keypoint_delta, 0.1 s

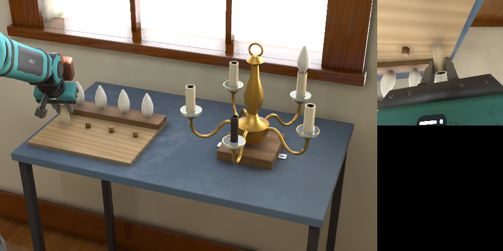R -372 854 1615, 5 82 57, -100 0 9, 25. Base. Camera 912, -1 49 87, 100 1 0

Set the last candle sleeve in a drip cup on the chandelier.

R501481500495499500504499500 B500500500
